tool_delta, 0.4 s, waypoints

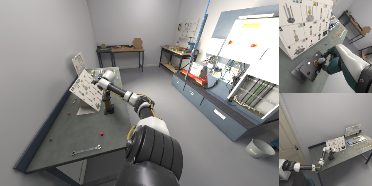R -267 474 666, -1 100 0, -47 -1 88, 7, tips 10 31 124, 23 61 126, 7 45 70, -10 42 62, -21 40 56. Base. Head -74 35. Camera 1510, 1 58 82, 100 -1 0

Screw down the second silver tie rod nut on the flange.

R500500500500500500493t502514499i499485497m500500499r500500500l500500500 B500500500 E500500
